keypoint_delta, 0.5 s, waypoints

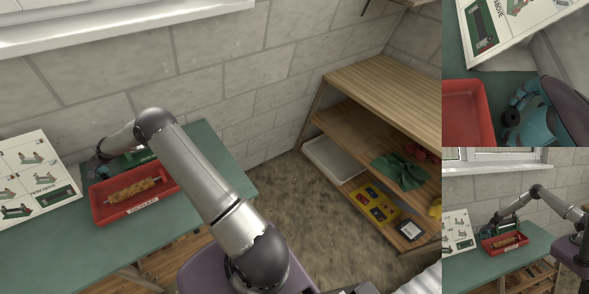R -502 785 480, 0 100 0, -97 0 24, 38, tips 15 20 125, 24 73 125, 6 74 126, -10 40 66, -21 39 60. Base. Camera 803, 0 78 63, 100 0 0

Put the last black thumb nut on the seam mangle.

R500501500485500504515500496t500507500i500492500m500492500r500500500l500500500 B500500500
